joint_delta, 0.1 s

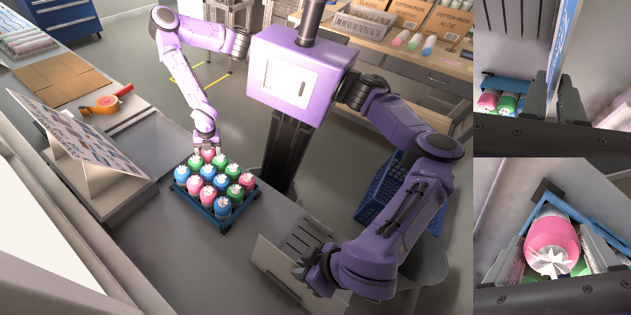R joints 117 40 45 123 -67 -67 50, 395 -152 93, 0 0 -100, -67 75 0, 71. L joints 101 48 76 63 -30 -103 -49, 610 329 221, -2 -32 -95, 100 -6 0, 18. Torso joints 775. Base. Camera 829 268 808, -53 -35 -77, -59 81 5

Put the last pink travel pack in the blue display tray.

R500500500500499500500504 L501501499502502499502482 B500500500
